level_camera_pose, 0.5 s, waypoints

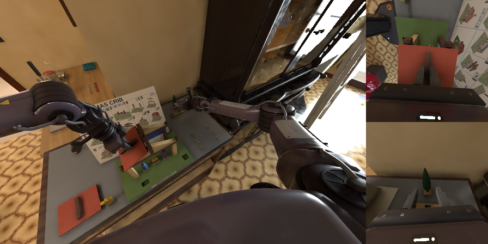R -27 572 645, -58 50 65, 75 0 67, 46. L -229 454 244, 18 98 12, -54 0 84, 13. Base. Head -18 50. Camera 675, 0 77 63, 100 0 0
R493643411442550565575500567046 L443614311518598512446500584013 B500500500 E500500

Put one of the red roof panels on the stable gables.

L442614311518598512446500584028
